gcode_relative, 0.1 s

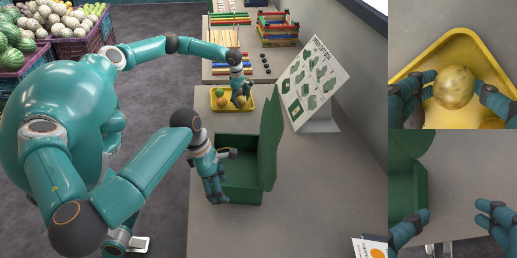R 526 -209 180, 37 1 -93, -1 -100 -1, 59, tips 0 -39 145, 12 38 147, -12 38 146. L 591 449 30, 20 8 -98, -56 -81 -18, 46, tips 0 34 145, 12 -27 147, -12 -29 146. Base. Camera 535 -711 790, -12 77 -63, 99 12 -4

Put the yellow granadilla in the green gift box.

T1 G91 G1 X0.0 Y0.0 Z0.0 A0.0 B0.0 C0.0 S59.5
T2 G91 G1 X0.0 Y0.0 Z0.0 A0.0 B0.0 C0.0 S28.4
T2 M100 (thumb) 0.0 -1.6 -0.5
T2 M100 (index) 0.0 1.9 -0.2
T2 M100 (middle) 0.0 1.1 -0.6
